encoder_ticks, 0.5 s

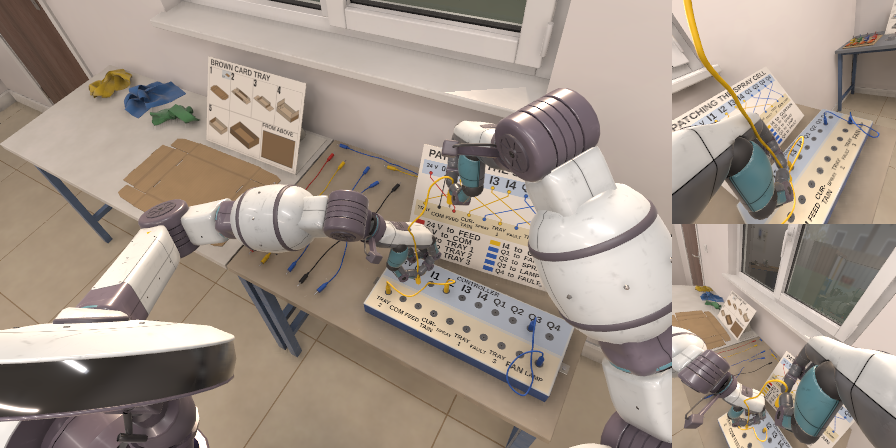R joints 100 41 -34 113 82 -98 36, 660 -118 500, -13 21 -97, 87 50 -1, 0, tips 24 45 134, 28 65 136, 9 56 78. L joints 89 36 -66 117 54 -70 49, 654 -55 190, -12 -21 -97, -87 50 0, 0, tips 24 -45 134, 28 -65 136, 9 -54 83. Torso joints 422. Base. Camera 165 -299 1084, 46 43 -78, 54 -83 -14
3191,2513,1659,3330,2982,937,2459,0,24,45,134,28,65,136,9,56,78,3063,2460,1296,3382,2663,1254,2606,0,24,-45,134,28,-65,136,9,-54,83,422,0,0,2048

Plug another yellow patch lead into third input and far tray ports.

3089,2627,1725,3307,3022,981,2321,0,25,49,132,29,61,134,9,56,78,3090,2416,1283,3300,2712,1280,2528,0,25,-52,131,28,-60,133,9,-55,79,423,0,0,2048
